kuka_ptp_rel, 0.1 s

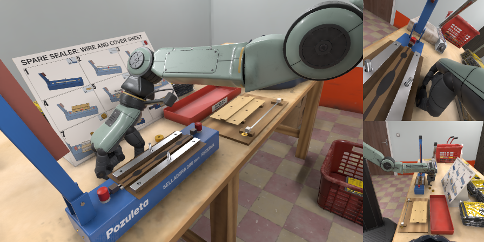R joints -77 44 43 36 -77 -70, 105 677 -2, -4 -6 -100, -80 60 0, 6, tips 22 37 129, 24 71 131, 8 54 76, -14 52 68. Torso joints 632. Base. Camera -239 406 352, 83 28 -48, 27 -96 -9

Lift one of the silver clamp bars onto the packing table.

GRIP(14.9)
SET_middle({middle_x 0.0, middle_y -1.0, middle_z 5.0})
SET_ring({ring_x 1.0, ring_y -2.0, ring_z 4.0})
